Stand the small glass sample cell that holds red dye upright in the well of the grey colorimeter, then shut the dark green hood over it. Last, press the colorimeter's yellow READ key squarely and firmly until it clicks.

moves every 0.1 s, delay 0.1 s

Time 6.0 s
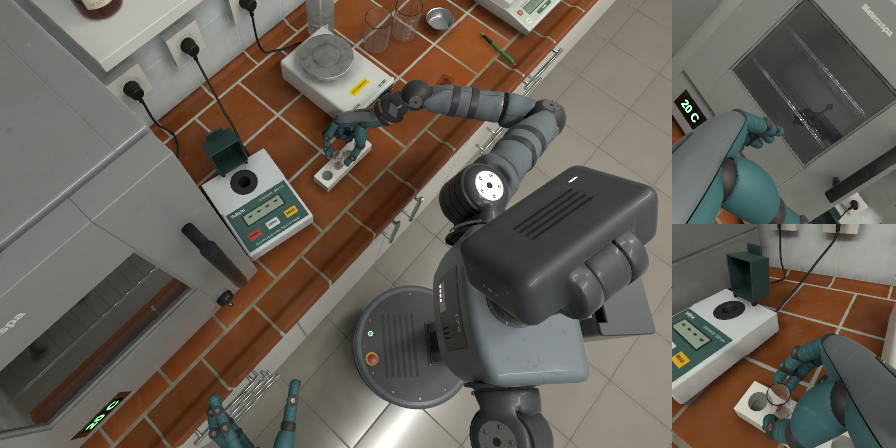C570 R498722371468577444413500549031t515522624i523569625m506569625r490540566l478539560e600684372 L470669243479501598598505521096t515512623i521394624m504394625r487393622l472396602e557671164

Rt500505500i500495500m500495500
Rt500505500i500495500m501495500
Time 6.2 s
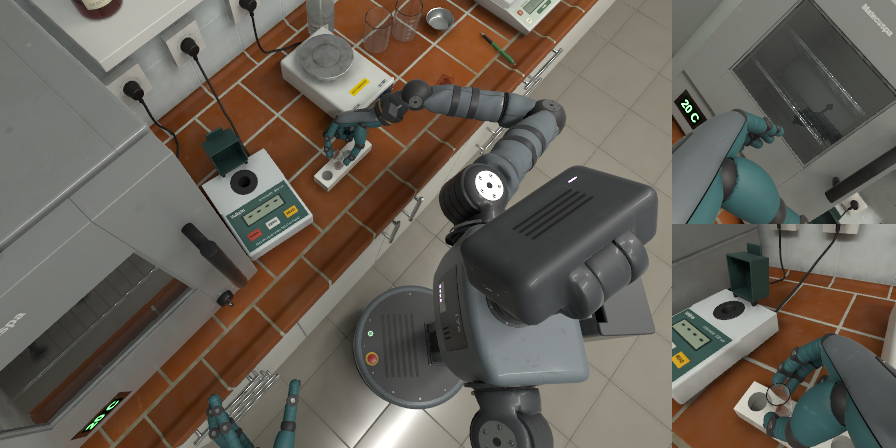C570 R498722371469577444413500549026t515525624i523566625m506566625r490540566l478539560e600684372 L470669243479501598598505521096t515512623i521394624m504394625r487393622l472396602e557671164

Rt500505500i500495500m501495500
Rt499500500i500495500m500500499
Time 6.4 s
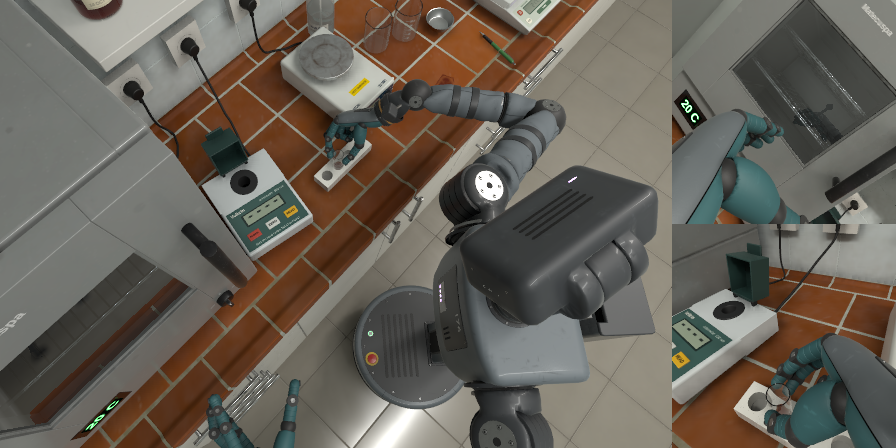C570 R498722371469577444413500549021t515527625i523563625m506563626r490540566l478539560e600684372 L470669243479501598598505521096t515512623i521394624m504394625r487393622l472396602e557671164

Rt500505499i500498499m500498499
Rt500511497i499497498m499495498r500501498l501500498
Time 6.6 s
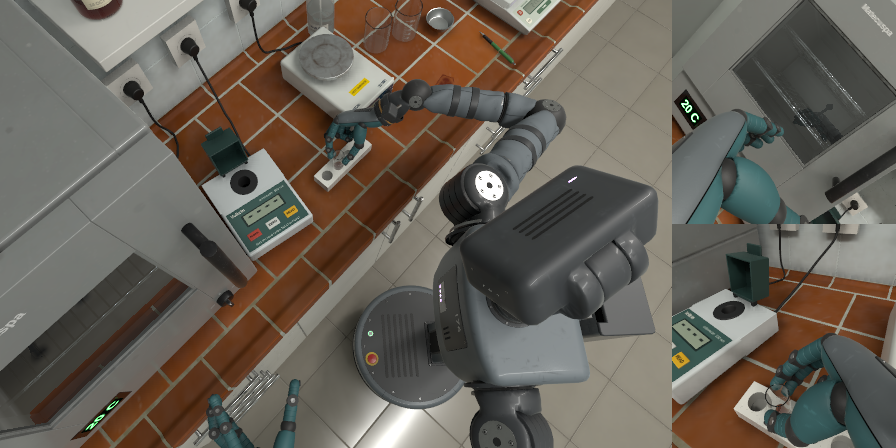C570 R498722371468577444413500549020t515527625i524562626m507563626r490540566l478539560e600684372 L470669243479501598598505521096t515512623i521394624m504394625r487393622l472396602e557671164

R501498499t501515496i499496498m500493498r500500497
R501490499t501512497i499496499m500495498l501501497
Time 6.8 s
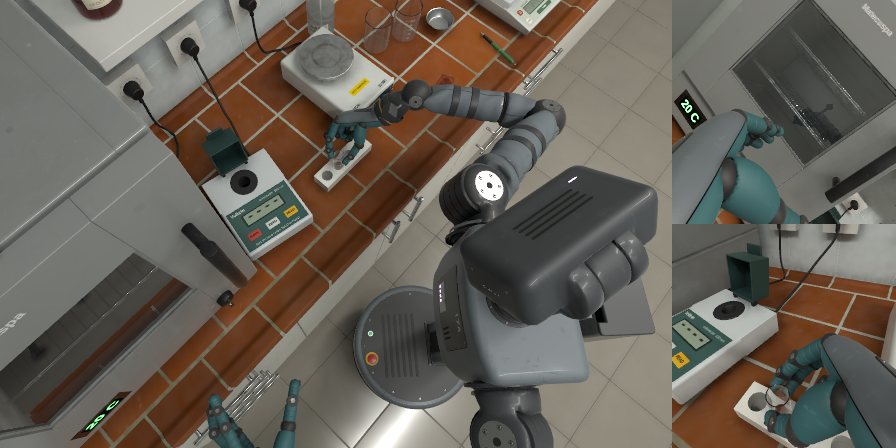C570 R498722371469577444413500549020t515527625i524561625m506563625r490540565l478539559e600684372 L470669243479501598598505521096t515512623i521394624m504394625r487393622l472396602e557671164

R501480500i499495499m500494498r500500497
R499472499r500500497l501500497e498495503
